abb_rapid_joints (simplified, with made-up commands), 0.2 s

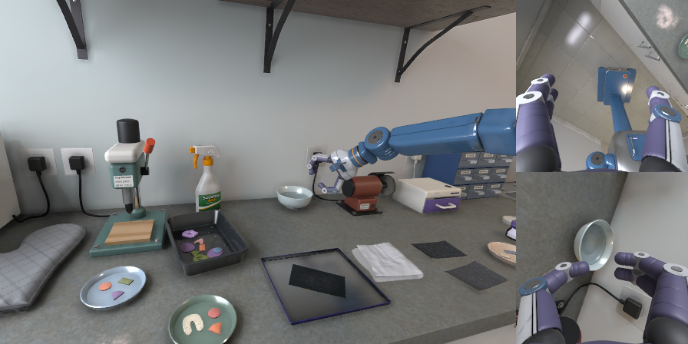R joints 150 63 64 -20 -27 -43, 646 -682 124, 78 -8 -62, 62 -4 78, 32, tips 0 -25 130, 12 24 130, -12 24 130. L joints 161 0 73 0 -88 90, 547 225 310, 0 0 -100, 0 -100 0, 126, tips 0 75 145, 12 -74 147, -12 -74 147. Torso joints 685. Camera 364 84 380, 53 -80 -29, -82 -56 5
T_ROB_R: MoveAbsJ [150.0,63.1,63.7,-20.1,-27.0,-43.4], v10, fine, tool0;
T_ROB_R: g_MoveTo 32.2;
T_ROB_R: Set_thumb [0.0,-25.4,129.6];
T_ROB_R: Set_index [11.5,23.9,130.4];
T_ROB_R: Set_middle [-11.5,23.9,130.4];
T_ROB_L: MoveAbsJ [161.2,0.0,72.7,0.0,-87.6,90.0], v10, fine, tool0;
T_ROB_L: g_MoveTo 126.1;
T_ROB_L: Set_thumb [0.0,75.2,145.4];
T_ROB_L: Set_index [11.5,-74.1,146.5];
T_ROB_L: Set_middle [-11.5,-74.1,146.5];
Set_torso [685.1];

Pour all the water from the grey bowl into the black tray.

T_ROB_R: MoveAbsJ [149.9,63.6,62.3,-20.1,-27.6,-42.0], v60, fine, tool0;
T_ROB_R: Set_thumb [0.0,-25.3,129.6];
T_ROB_R: Set_index [11.5,23.5,130.3];
T_ROB_R: Set_middle [-11.5,23.1,130.9];
